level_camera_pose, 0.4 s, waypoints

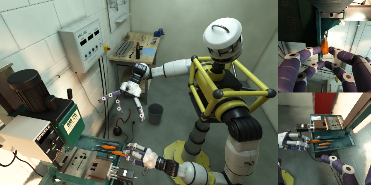R -134 773 692, -41 70 -58, -90 -21 38, 202, tips 29 -158 208, 29 164 206, -29 -3 223, -29 -164 206. L -94 1030 544, -90 12 41, -12 -99 2, 20, tips 30 23 234, 29 -23 234, -29 -9 233, -29 9 233. Camera 1065, 0 64 76, 100 0 0
R467693423459570442410479538202t500500500i500500500m500500500r500500500 L476758386410512541488401502020t500500500i500500500m500500500r500500500

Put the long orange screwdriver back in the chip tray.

L476757386410512541488401502029t500506501i500495501m500494501r500506501
